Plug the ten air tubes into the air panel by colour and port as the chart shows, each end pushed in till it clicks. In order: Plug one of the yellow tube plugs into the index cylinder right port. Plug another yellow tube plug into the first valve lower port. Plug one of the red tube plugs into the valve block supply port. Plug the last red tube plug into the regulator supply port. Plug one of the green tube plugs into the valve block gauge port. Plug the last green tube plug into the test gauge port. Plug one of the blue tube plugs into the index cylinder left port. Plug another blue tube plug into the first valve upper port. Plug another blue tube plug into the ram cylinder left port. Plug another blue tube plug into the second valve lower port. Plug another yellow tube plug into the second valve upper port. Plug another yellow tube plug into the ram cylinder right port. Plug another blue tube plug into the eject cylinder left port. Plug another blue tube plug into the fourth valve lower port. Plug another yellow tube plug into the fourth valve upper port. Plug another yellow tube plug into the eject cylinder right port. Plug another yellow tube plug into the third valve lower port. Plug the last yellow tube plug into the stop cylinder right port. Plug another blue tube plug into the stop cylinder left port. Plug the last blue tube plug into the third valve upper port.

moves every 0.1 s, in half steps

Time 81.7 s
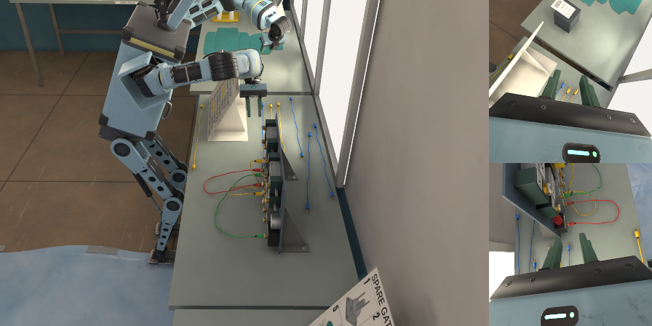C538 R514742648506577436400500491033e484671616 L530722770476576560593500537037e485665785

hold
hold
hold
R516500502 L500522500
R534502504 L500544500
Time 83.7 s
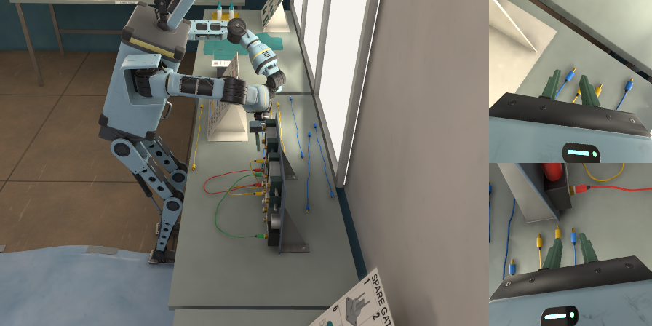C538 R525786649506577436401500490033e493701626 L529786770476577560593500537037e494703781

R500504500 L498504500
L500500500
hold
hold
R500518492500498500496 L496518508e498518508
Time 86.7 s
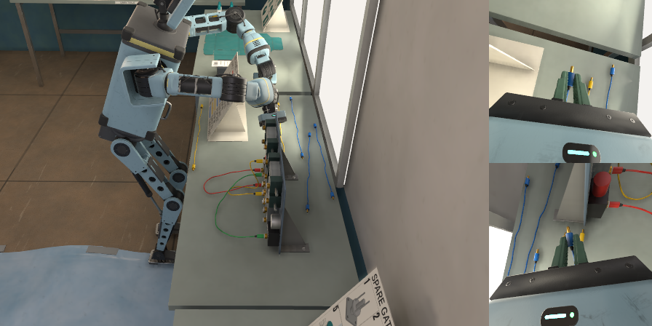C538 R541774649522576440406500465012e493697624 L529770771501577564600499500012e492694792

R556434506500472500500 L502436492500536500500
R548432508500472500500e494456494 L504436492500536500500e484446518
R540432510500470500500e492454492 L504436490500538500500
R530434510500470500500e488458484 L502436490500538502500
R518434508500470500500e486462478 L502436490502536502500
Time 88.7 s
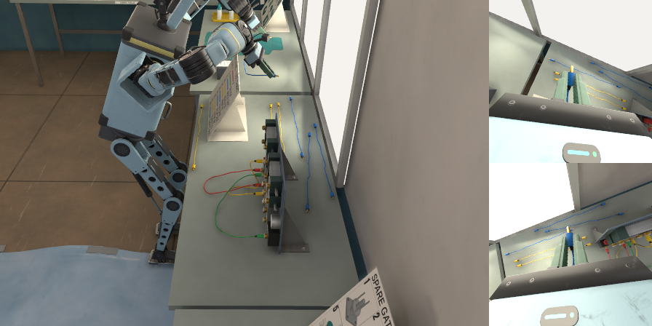C538 R530701660564577493489500401012e464661594 L530700759564576509515499401012e463661823

R472452508500478500500e486512478 L498454492500528500500
R480462506502484500500 L498462492500520500500
R488476504500490500500 L500476494500514500500e498508508
R494486502500494500500 L502486498
L500498500500502500500
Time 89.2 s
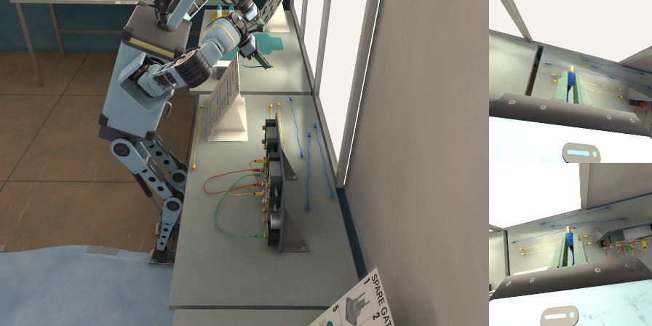C538 R525693661565576500501500400012e461662590 L530693757565576500501499400012e461662826

hold
hold
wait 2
B499498500
B497494500
B495490500
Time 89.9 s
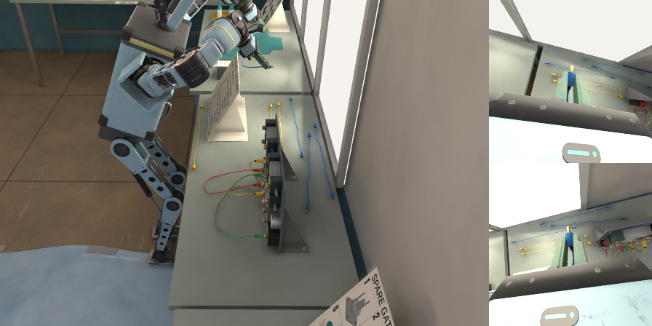C538 R525693661564577500501500400012e461662589 L529693757565576500501499400012e460662825

B493486500
R498498496 B491482500
B489478500
B487475500
B486472500
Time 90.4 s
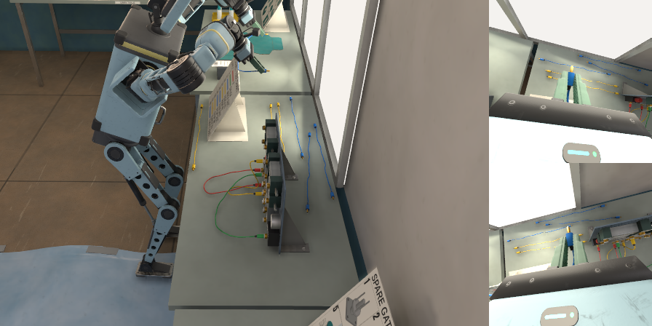C538 R520693650564577501501500400012e455662579 L524693746565576500501499400012e455662815

B485469500
B483467500
B482466500
B482464500
B481463500
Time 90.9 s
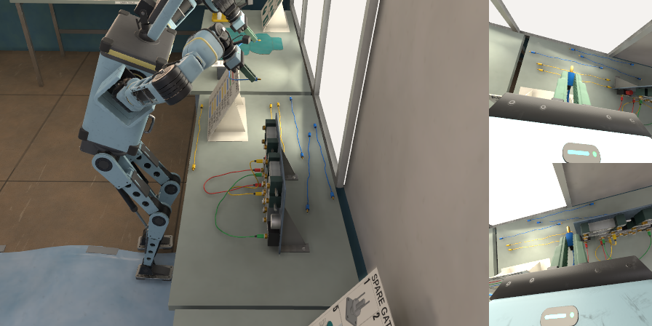C538 R510693632564576501501500400012e446662561 L515693728565576500501499400012e446662796

B481462500
B481462500
B481462500
B481463500
B482464500
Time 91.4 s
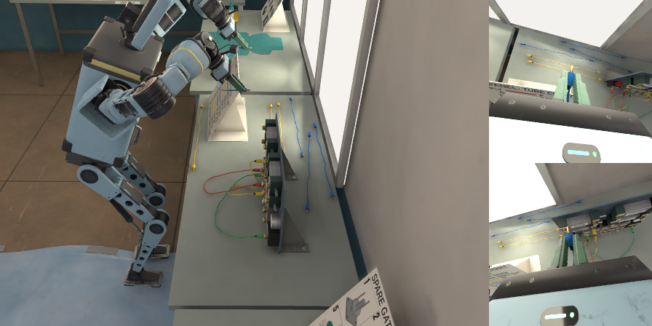C538 R500693611564576501501500400012e436662540 L504693707565576500501499400012e436662776

B483465500
B484467500
B485470500
B486473500
B488477500
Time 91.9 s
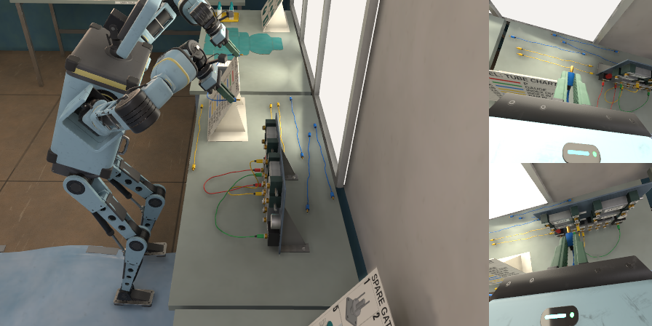C538 R492693593564576501501500400012e427662523 L496693689565576500501500400012e427662758

B490480500
B491483500
B493487500
B495491500
B498495500
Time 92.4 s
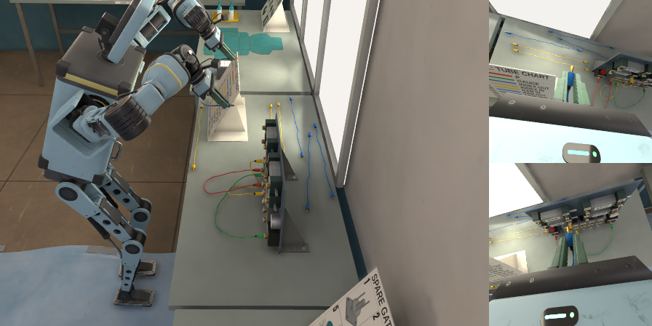C538 R487693585564576501501500400012e423662514 L492693681565576500501500400012e423662750

hold
hold
L502500502
hold
hold
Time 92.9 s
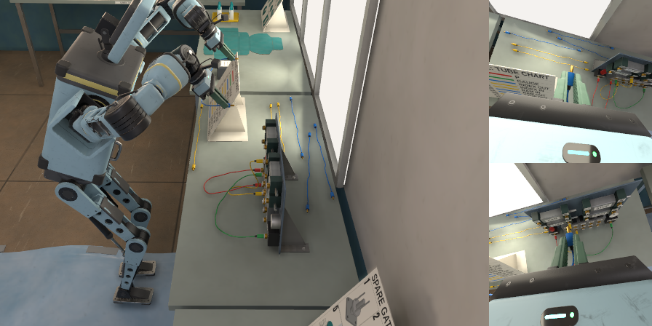C538 R487693585564577501501500400012e423662514 L492693681565576500501499400012e423662749

hold
hold
hold
hold
R500520498 L502512486
R500546498 L504526472
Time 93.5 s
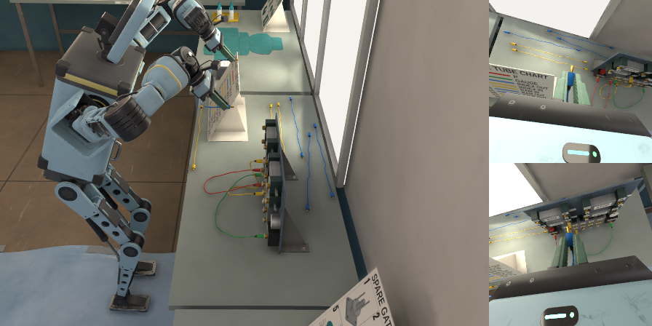C538 R487696585564576501501500400012e423662513 L492695679565576500501499400012e423662749

R502572498 L506540458
R502588498 L508546450
R502598498e514534494 L508554444
R502602500e516536496 L507556440
R500604500e520540498 L507556438e540504448
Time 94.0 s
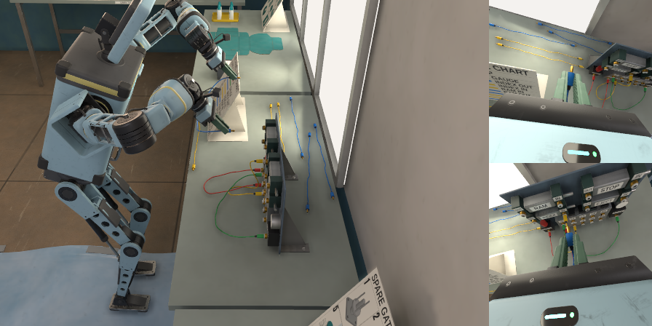C538 R487721585564577501501500400012e427671511 L494708664565576500501500400012e433664739

R500606500e522544500 L509558440e540508446
R500604500500500500500e522544502 L509556440e538510444
R502606498e526548506 L507558440
R508602500 L507556440500502500500
R516602500 L507556440
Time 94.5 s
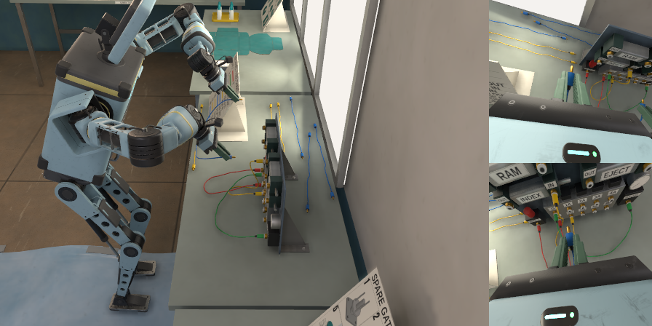C538 R489749585564577501501500400012e433684512 L496724648565576500501500400012e444667724

R532598500 L507556438
R544592498e526546520 L507558438e531522434
R554582498e526536526 L509558440
R556570500498500498500 L507554442500500500500
R548558504 L506550450
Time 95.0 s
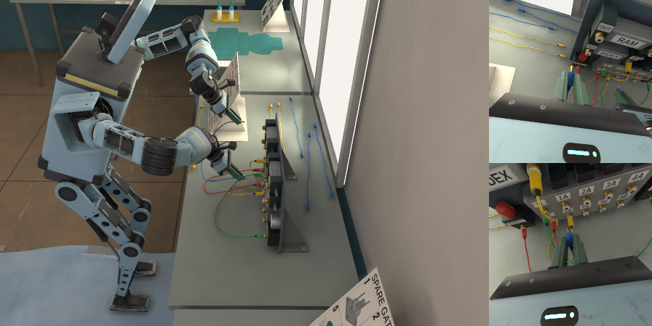C538 R500770585564577500501500400012e440697518 L499738633564577501501500400012e452675706

R538542508 L506540456
R524528508 L504532466
R514516508 L504522476
R508506504 L502510488
hold
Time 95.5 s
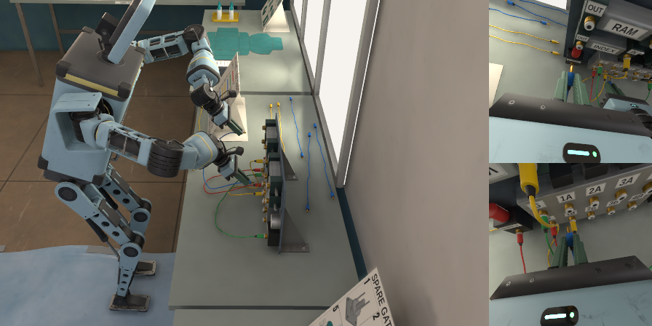C538 R506778586565576500501500400012e444702522 L500746625565576501501500400012e454680698

hold
hold
hold
R510498494
R520496490
R524496490e502490504
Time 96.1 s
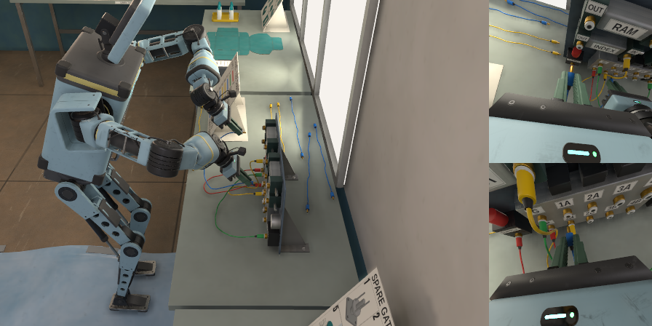C538 R508777585565576500501500400012e444702522 L500746625564576500501500400012e454680698

R520498492
R516498496
R512500500
R512500502
R512500502
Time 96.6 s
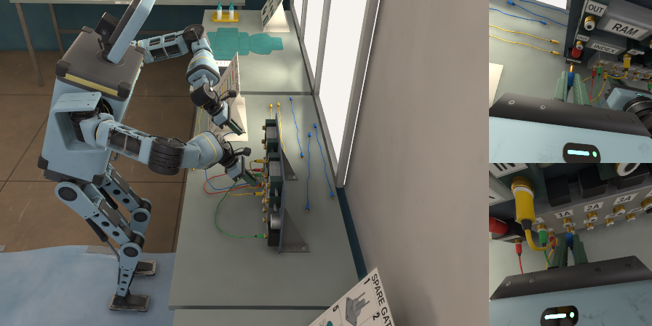C538 R513777584564576500501500400012e444701524 L500746625564576500501500400012e454680698

R514500500
R514500500
R512498500
hold
hold
hold
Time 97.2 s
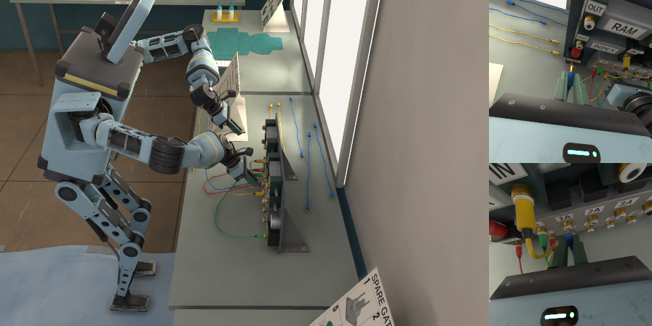C538 R514777584564577500501500400012e445701524 L500745625565576500501500400012e454680698

R518498500
R528494498502500494500
R532494498
R536492496500500492500
R540490496
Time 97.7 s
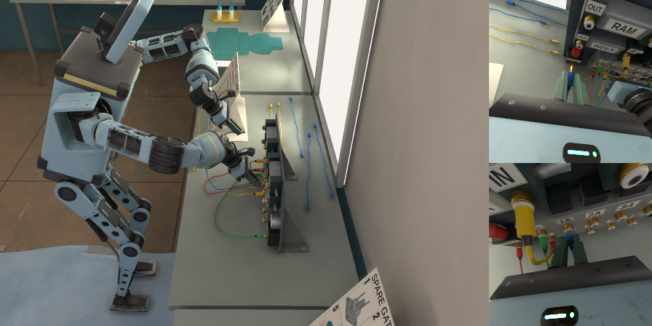C538 R516777584563577501501500400012e445701525 L499745625565576500501500400012e454680698

R544490494500500490500
R538490496
R534490496
R518496496500502492500e502496504
R500500498500502496500
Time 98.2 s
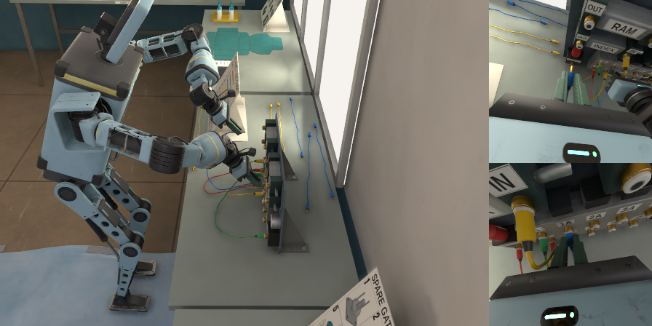C538 R517777584563577501501500400012e445701525 L499745625565576500501500400012e454680698

R496502500
R496502500498500498500
R498502500
R498502500500500500500
R498502500500500500514
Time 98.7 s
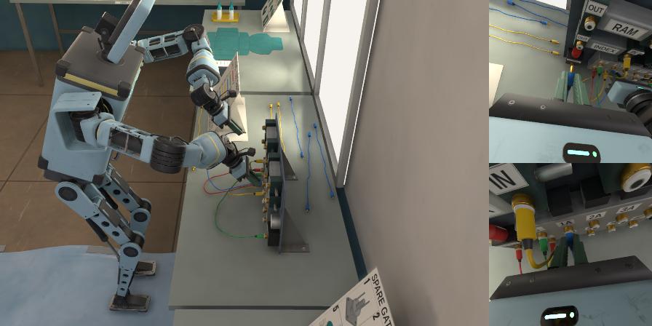C538 R517777584565576501501500400012e445701525 L500746625564576501501500400012e454680698

L500500500
hold
hold
R498498500
R492490500 L500500492
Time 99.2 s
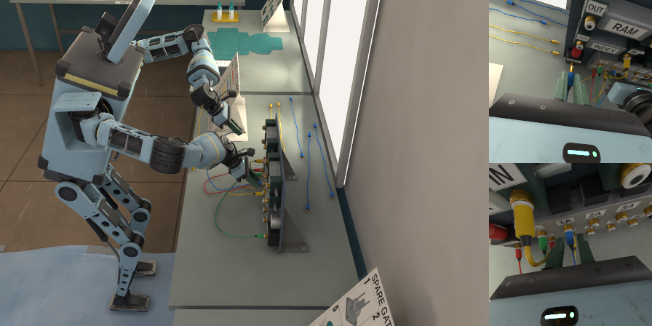C538 R516777584565576500501500400026e445701525 L500746625564576500501500400012e454680698

R484480500 L500500484
R472466500 L502504478
R462454498 L506508476
R450440500e480462476 L512516484
R442432501 L520522494
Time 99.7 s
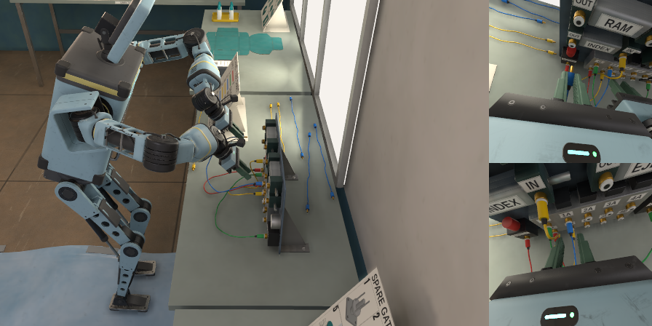C538 R506765584565576501501500400026e441695520 L502748620564577501501500400012e455683693

R440428501 L522526500e502510492
R440432499500500502500 L520524500e502510494
R442456489 L516518500
R444482478 L512516500
R458502476 L510510500
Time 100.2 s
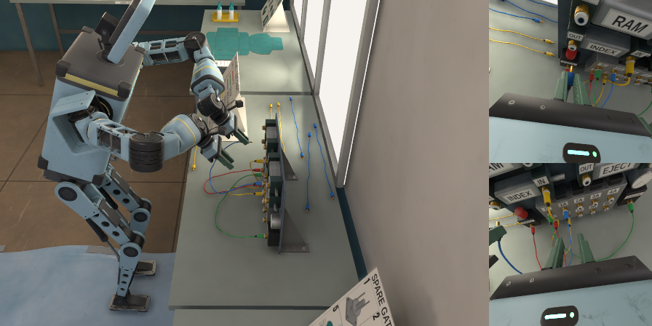C538 R490753581564577501501500400026e433688511 L507754620564576501501500400012e455686691

R472512482e484502486 L504506500
R486512490500502502500 L502504500
hold
L500500500
hold
hold
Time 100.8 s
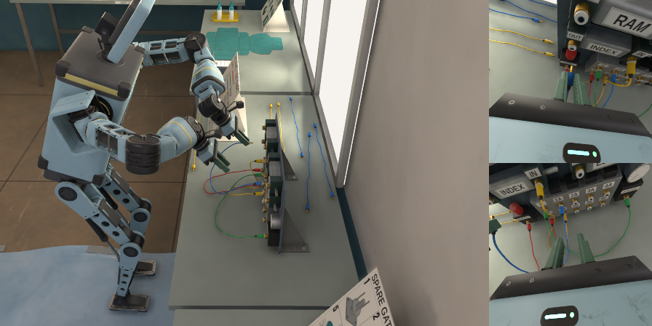C538 R488755579564577500500500400026e431688509 L507754620564576500501500400012e456687691

hold
L514498504
L526496508
L530498510
L528498506
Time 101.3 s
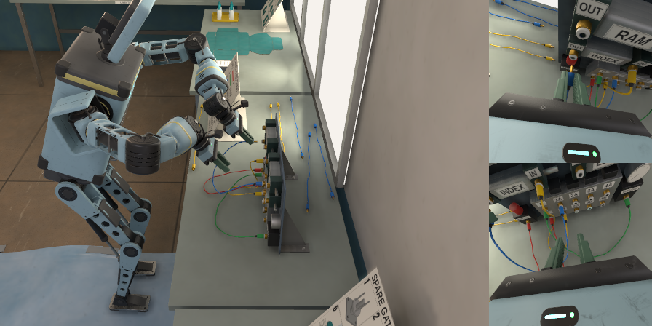C538 R488755579564577500500500400026e431688509 L512754622564577501501500400012e456688691

L520498502
L514500500
L512502500
L514500500
L514500500
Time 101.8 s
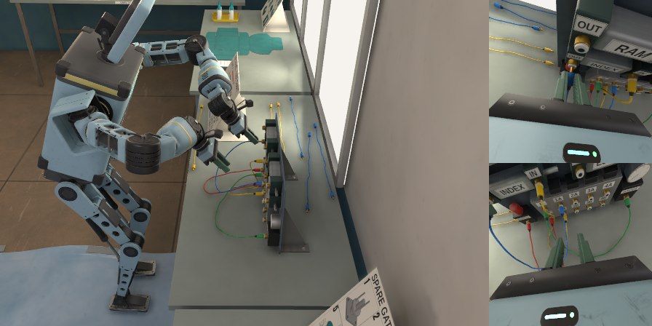C538 R488755579564577500500500400026e431688509 L516754622564577500501500400012e456689691

L514500500
R500500500 L512498500
hold
hold
L522498502
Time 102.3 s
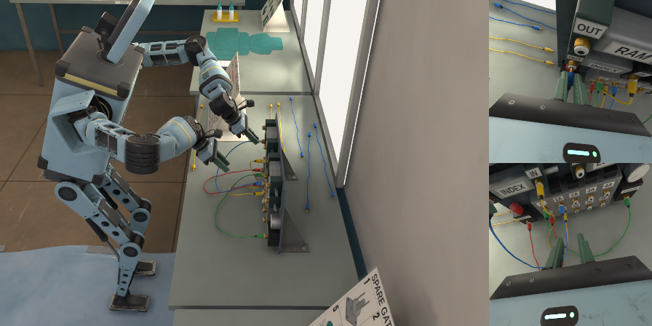C538 R488755579564577500500500400026e431688509 L516754622564577501501500400012e456689691

L534496506500500494500e500498496
L538496508500500492500
L544494510
L550494512500500490500
R508504500500500500500 L554492514
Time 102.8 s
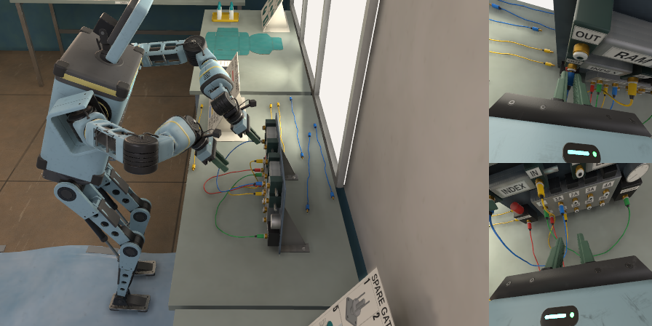C538 R487754579564577500500500400026e431689509 L518754622563578500499500400012e456690690

hold
L544494512
L524496506500496492500
L504500498500496496500
L500500496
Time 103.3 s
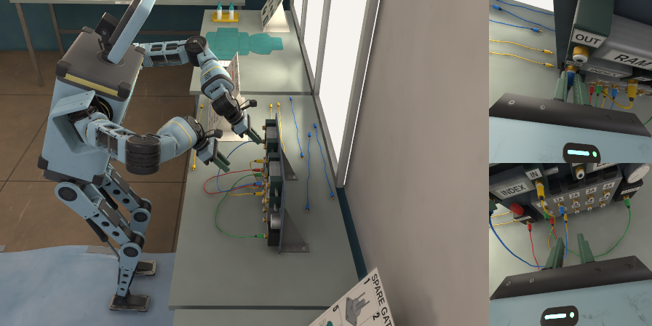C538 R488755579564577500500500400026e431689509 L519754622564577500501500400012e456690690

R500502500
hold
hold
L500500498500500500514
hold
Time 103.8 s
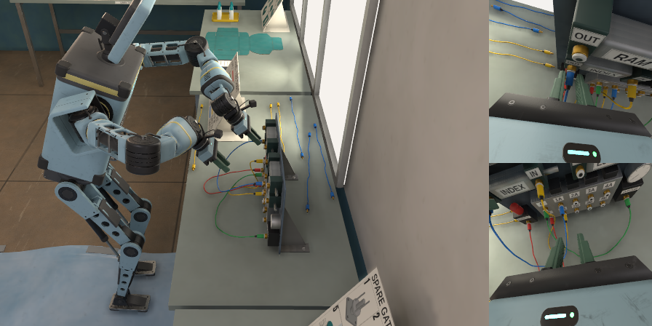C538 R488755579564577500500500400026e431689509 L519754621564577501501500400026e456690690

hold
hold
R500498500
R502490498500506500500 L492490500
R502480498500514500500 L482476500e496476508
R502468498500522500500 L468460504e494464514
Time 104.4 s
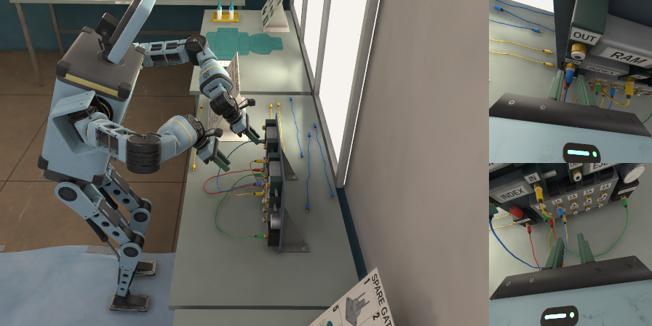C538 R488753579564577497495500400026e432688510 L517752621564577501501500400026e456688690

R504462496500528500500 L460450514500494500500e492458520
R504458496500532500500 L468454540500482500500e492462526
R504456496500534500500 L483464566500470500500e494474532
R506454496500534500500 L493472578500464500500e494480534
R504458496500532500500 L497482582500462500500e494482530
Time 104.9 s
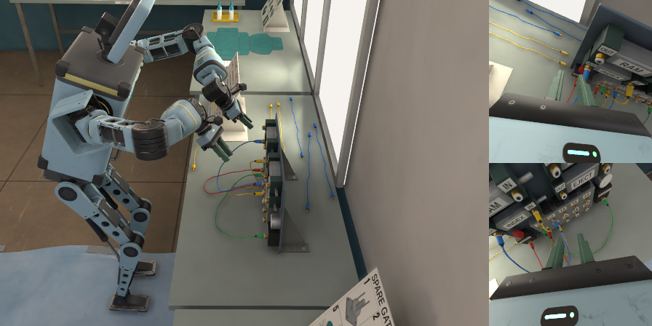C538 R489741577560577479466500406026e436681517 L510741634563577513520500402026e454679698

R504456496500532500500 L501482582500462500500e494484528
R502458494500534500500 L499484580500462502500e494490532
R502460496500534500500 L501482580500462500500e492488534
R502466496500532500500 L499484582500462500500e492488532
R502468496500532500500 L499482582500462500500e492490532
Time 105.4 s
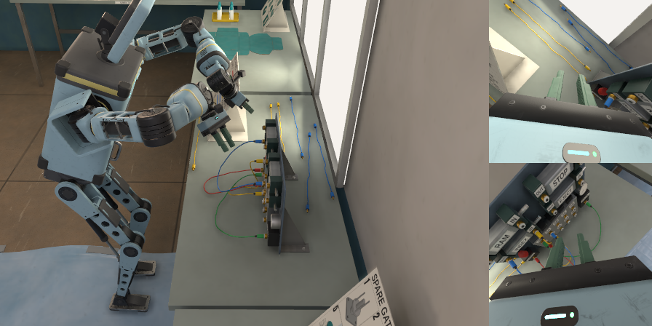C538 R490731576551577461439500421026e440675525 L509736656554577534553500415026e452675707

R502470496500534500500 L497482580500462500500e494492530
R502474496500534500500e508474532 L497482580500462500500e494490530
R502476496500532500500e504464536 L497484580502464500500
R502478498500532500500e502460540 L497482578502464500500
R500482498500534500500e502464540 L497484578500462500500
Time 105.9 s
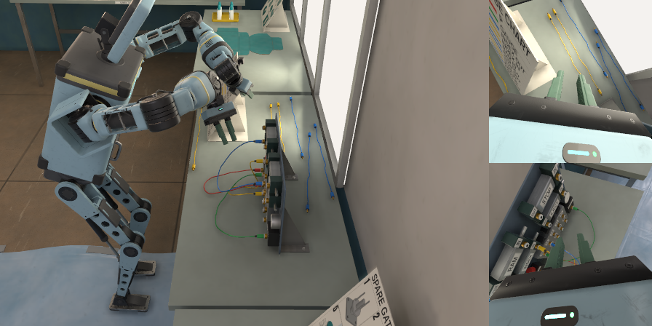C538 R491723575536577447418500443026e442667534 L508731678539577551579500439026e449673715

R500484498500534500500e500466538 L497482578500462500500
R502486498500532500500e500470538 L497482578500462500500
R502488498500532500500e504482534 L495482578500462500500
R500490498500532500500e504486532 L495482578500464500500
R500490498500532500500e502484534 L495482578500464500500
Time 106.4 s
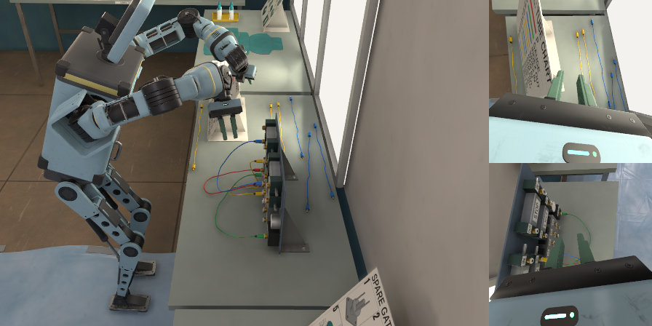C538 R491720574518577438404500472026e442660544 L507726699519577561595500470026e446672723

R500490500500532500500e504490530 L495486576502464500500
R500490500500530500500e506498524 L497484566502468500500e492492512
R500494498500524500500 L496486554500472500500e492486506
R500498498500518500500 L496492540500478500500e494488502
R500494500500512500500 L498490528500486500500e496492502
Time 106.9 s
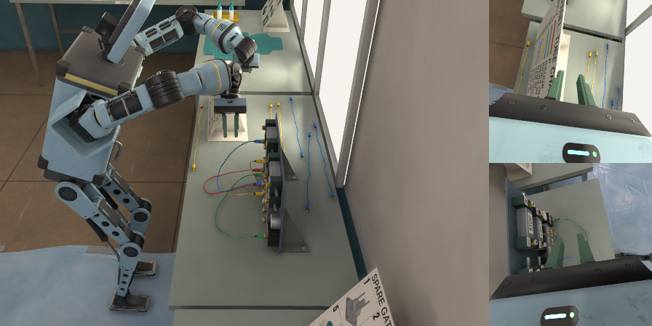C538 R491718574503577436400500497026e444659550 L506723716501577564600500498026e444671727

R500500500500506502500 L498496516500494500500e500502504
hold
L500500500
hold
hold
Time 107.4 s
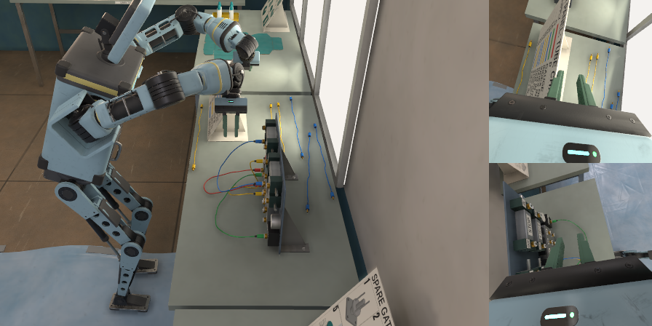C538 R491717574500577436400500499026e444660550 L505722718499577564600500501026e444671728

B502502500
B506506500
B510511500
B514516500
B518520500
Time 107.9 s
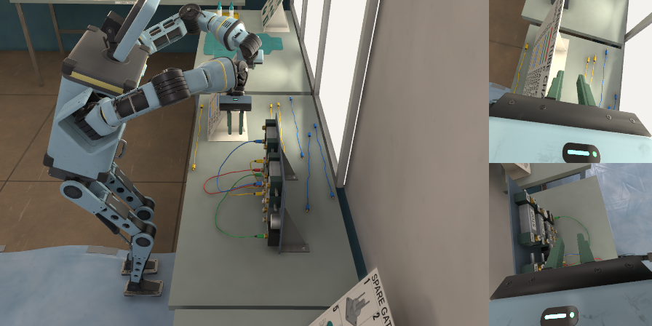C538 R496718579500577436400500499026e448660555 L510722723500577564600500501026e448671732

B521523500
B524526500
B527529501
R502500502 B529532501
L502502502 B531535500
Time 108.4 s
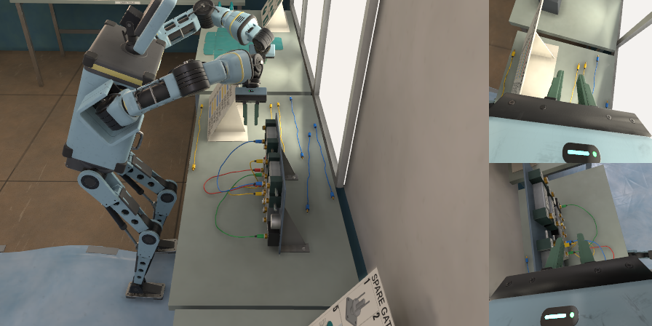C538 R510717595500577436400500499026e462660570 L524722739499577564600500501026e461671747

B533536500
B534537500
B534537500
B534538500
B534537501
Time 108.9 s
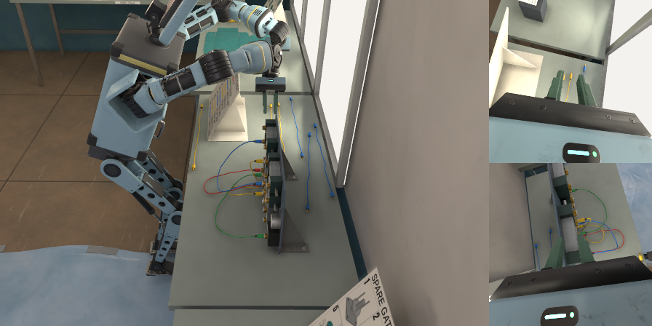C538 R529717616500577436400500499026e480660590 L543722760499577564600500501026e479671767

B533536501
B531534500
B529532500
B527530500
B525527500
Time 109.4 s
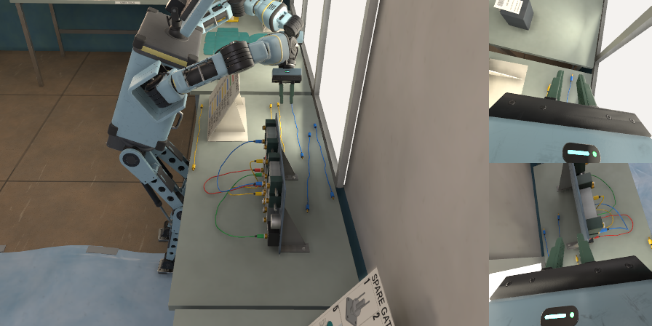C538 R545717634500576436400500499026e496660609 L559722778499577564600500501026e496671786

B522524500
B518520501
B514516500
B510511500
B506507500
